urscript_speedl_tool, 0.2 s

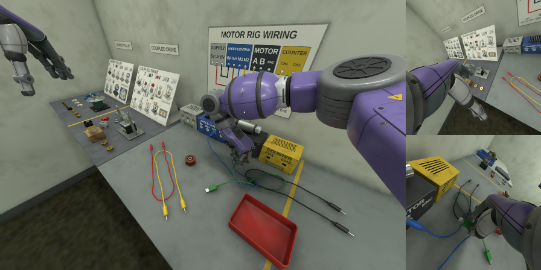R 126 363 344, 0 100 0, 77 0 -64, 9, tips 15 32 124, 24 58 125, 6 54 126, -10 42 56. L -327 80 306, 0 100 0, 18 0 -98, 96, tips 15 12 123, 21 -106 124, 4 -106 125, -13 -107 122. Base. Camera 443, 0 59 80, 100 0 0

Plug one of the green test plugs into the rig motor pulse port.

speedl(in_tool([0.072, 0.003, 0.041, -0.12, -0.07, 0.09]), a=5) # right
rq_move(255) # right
set_thumb([0.000, 0.000, 0.000]) # right
set_index([0.000, 0.000, 0.000]) # right
set_middle([0.000, 0.000, 0.000]) # right
set_ring([0.000, 0.000, 0.000]) # right
speedl(in_tool([0.000, 0.000, 0.000, 0.00, 0.00, 0.00]), a=5) # left
rq_move(0) # left
set_thumb([0.000, 0.000, 0.000]) # left
set_index([0.000, 0.000, 0.000]) # left
set_middle([0.000, 0.000, 0.000]) # left
set_ring([0.000, 0.000, 0.000]) # left
set_base([0.000, 0.000, 0.00])
